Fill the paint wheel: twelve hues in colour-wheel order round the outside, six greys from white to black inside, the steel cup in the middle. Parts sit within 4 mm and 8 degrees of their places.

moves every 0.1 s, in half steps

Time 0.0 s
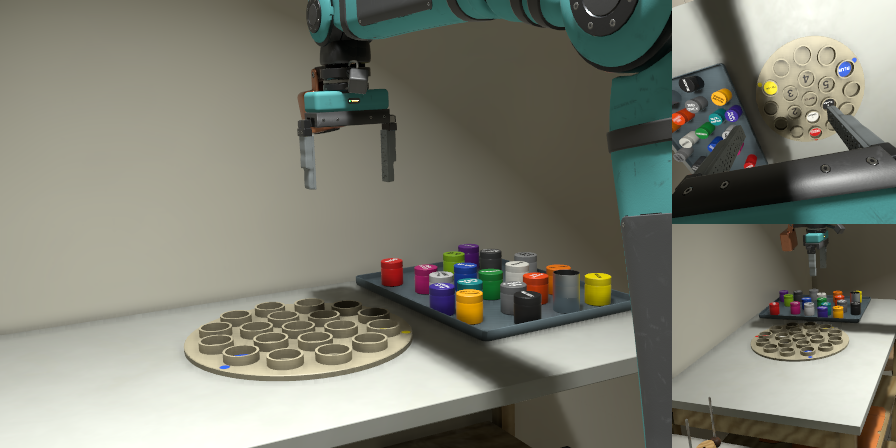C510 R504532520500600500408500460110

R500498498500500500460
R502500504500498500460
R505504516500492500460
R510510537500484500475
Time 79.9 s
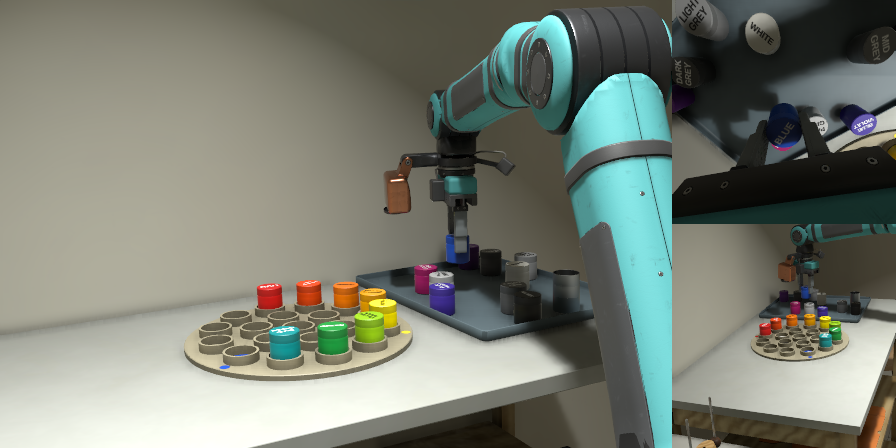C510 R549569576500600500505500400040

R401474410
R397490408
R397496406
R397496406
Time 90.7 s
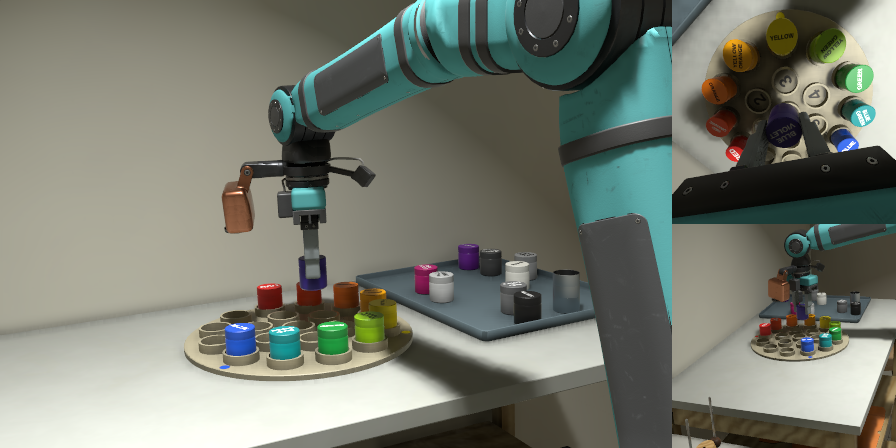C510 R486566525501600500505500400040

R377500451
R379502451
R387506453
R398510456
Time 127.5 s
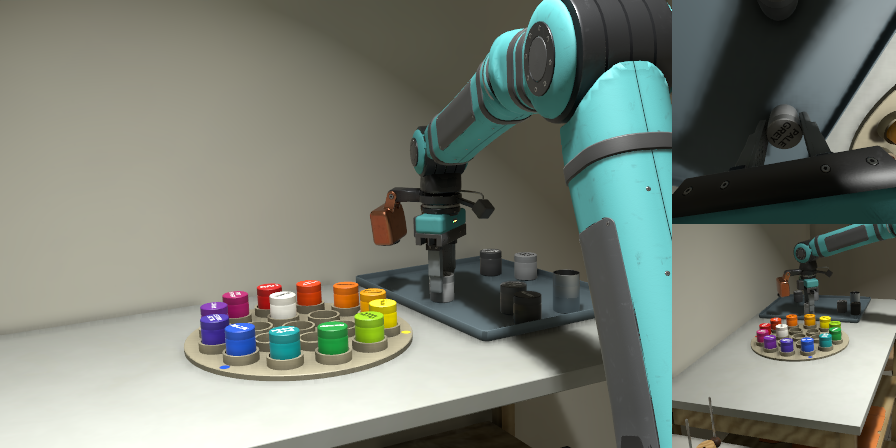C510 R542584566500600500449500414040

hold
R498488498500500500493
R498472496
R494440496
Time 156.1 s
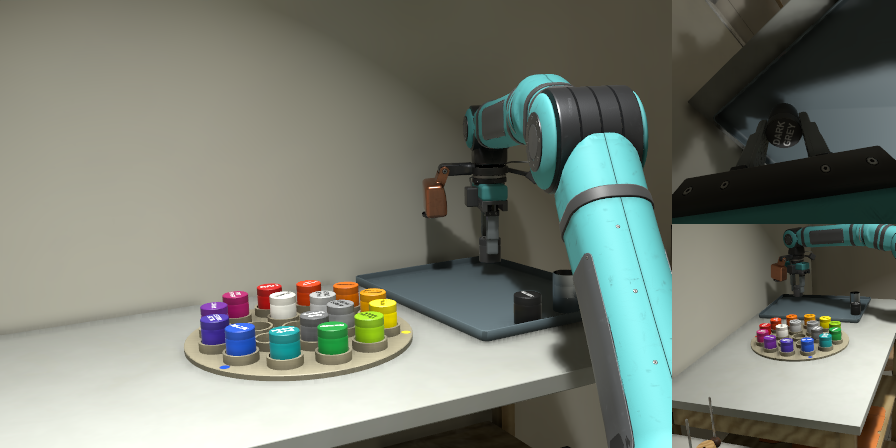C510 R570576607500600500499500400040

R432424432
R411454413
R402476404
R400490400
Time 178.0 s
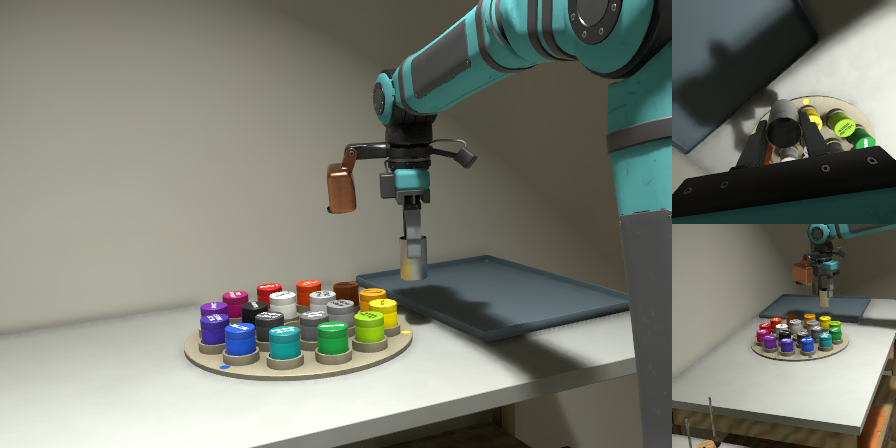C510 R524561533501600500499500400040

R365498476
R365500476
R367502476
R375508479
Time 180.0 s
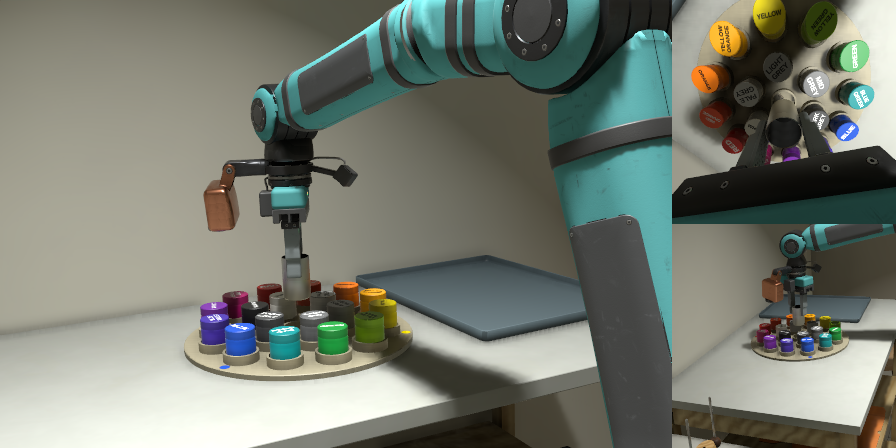C510 R482566526500600500499500400040

R500554500
R500558500
R502552498
R502542498
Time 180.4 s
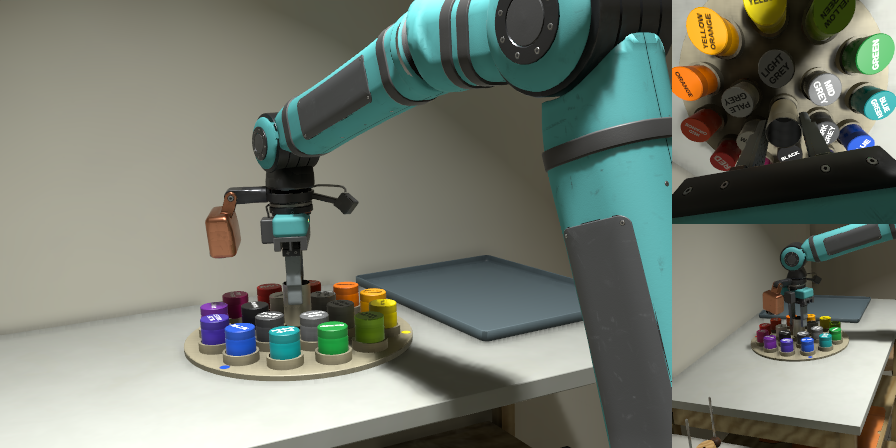C510 R482576526500600500499500400040

R502528498
R500518500
hold
hold
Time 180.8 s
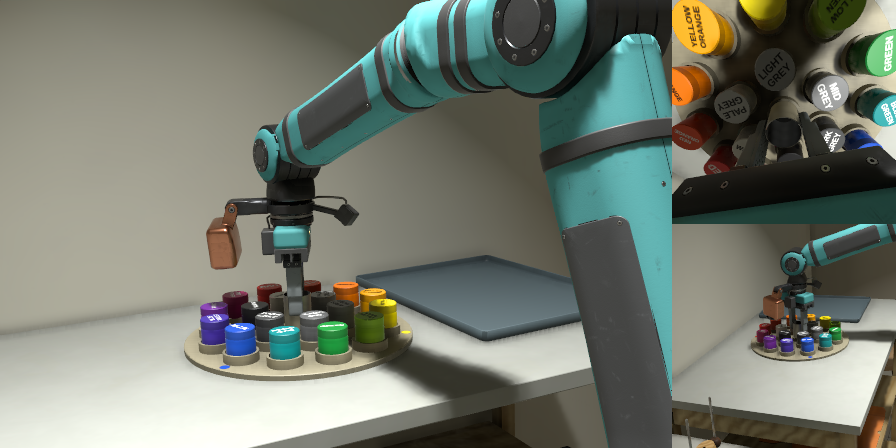C510 R482579526500600500499500400040

R502500498
hold
hold
R502498498500500500512
R500496498
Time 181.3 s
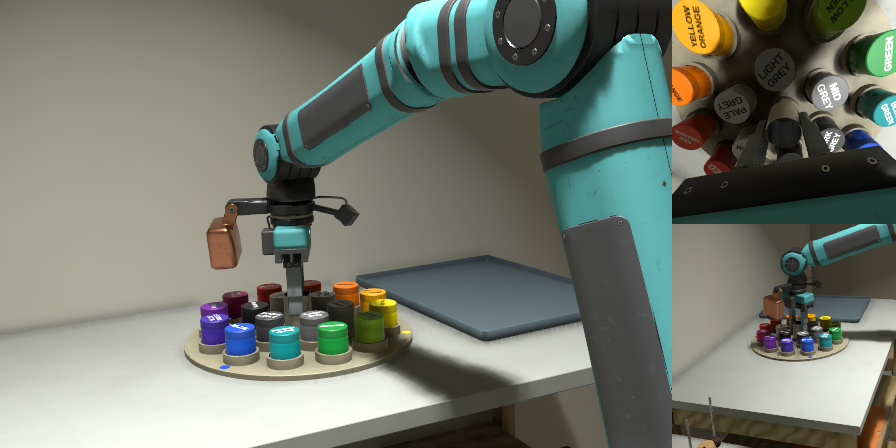C510 R482579526500600500499500400041

R500484498
R500466498
R502434498
R502404498
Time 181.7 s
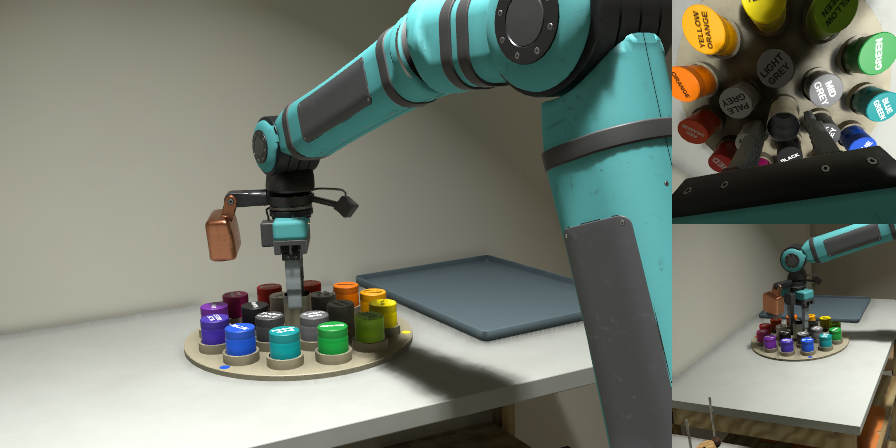C510 R482575526500600500499500400052

R507380490
R509370481500500500528
R516374465
R521388455
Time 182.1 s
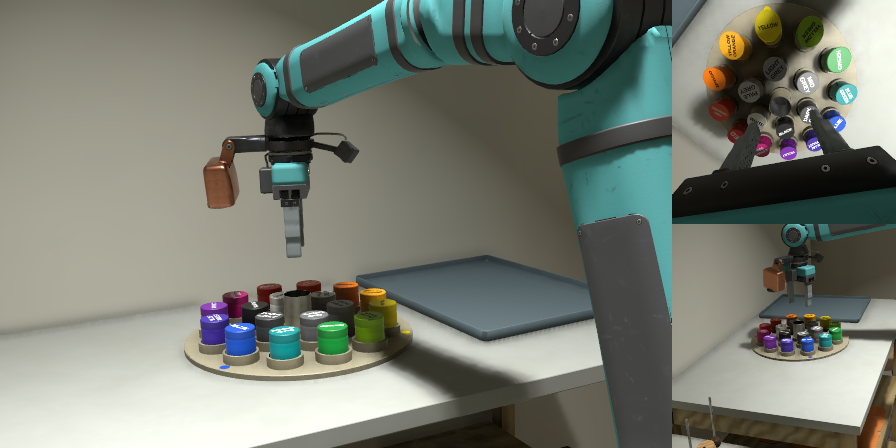C510 R484554523500600500499500400077

R521416455
R516442465
R509470479
hold
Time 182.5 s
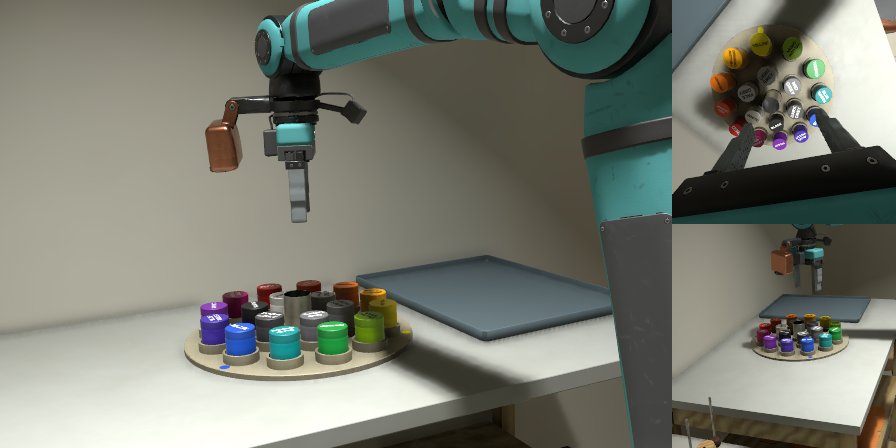C510 R486542517500600500499500400080

hold
hold
hold
hold
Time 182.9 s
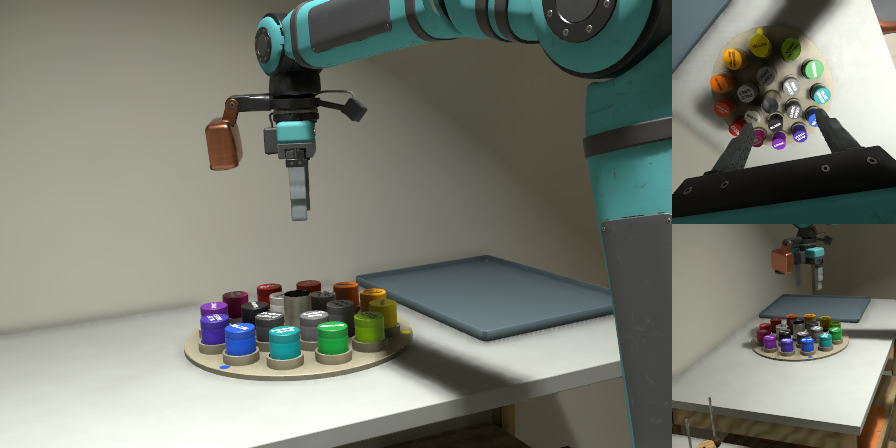C510 R486542516500600500499500400080

hold
hold
hold
hold
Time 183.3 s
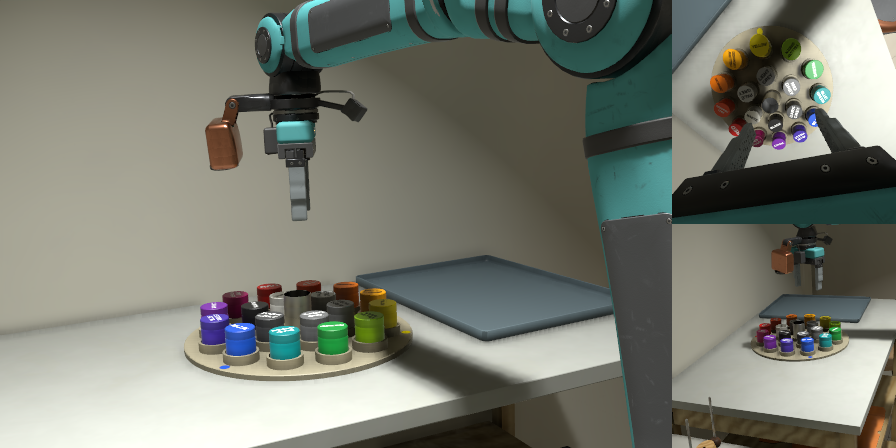C510 R486542516500600500499500400080

done
